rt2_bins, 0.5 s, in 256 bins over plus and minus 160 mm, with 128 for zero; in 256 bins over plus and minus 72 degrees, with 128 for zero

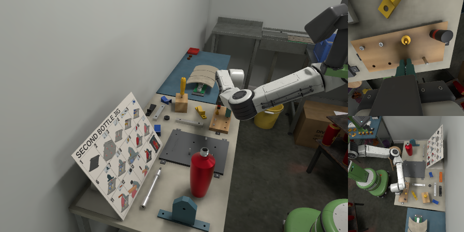R 694 -245 44, 0 0 -100, 0 -100 0, 6. Base. Camera 687 931 797, 21 -80 -57, -96 -29 4

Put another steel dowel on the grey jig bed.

0 132 165 161 128 128 128 255 128 128 128
